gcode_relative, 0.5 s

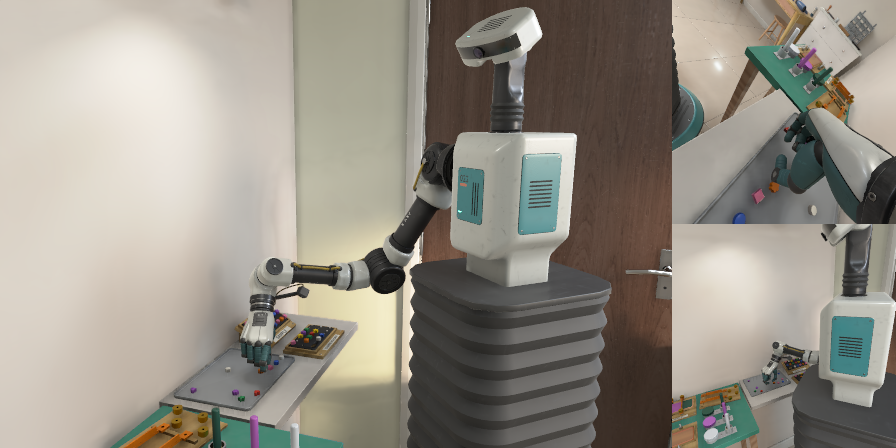R 438 -286 857, 2 4 -100, 38 92 4, 11, tips 18 28 107, 17 66 108, 6 43 74, -10 41 66, -22 39 59. Base. Camera 693 866 1445, -35 -92 -19, -93 36 0

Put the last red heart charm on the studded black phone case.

G91 G1 X34.3 Y44.8 Z-17.8 A0.3 B0.0 C-5.4 S11.2
